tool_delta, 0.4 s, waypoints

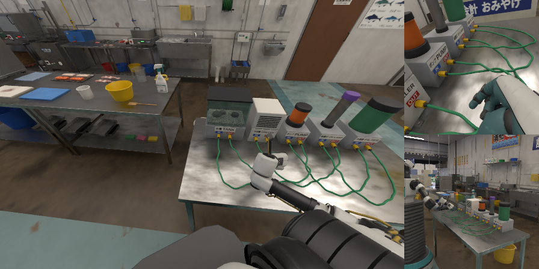R 358 546 428, 7 68 73, 99 2 -11, 26, tips 15 19 124, 15 75 125, 7 43 74, -10 40 66, -21 39 60. Base. Head -24 42. Camera 659, 1 69 72, 100 -1 0

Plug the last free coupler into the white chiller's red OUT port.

R498500499500500500501t500500500i500500500m500500500r500500500l501500499 B500500500 E500500
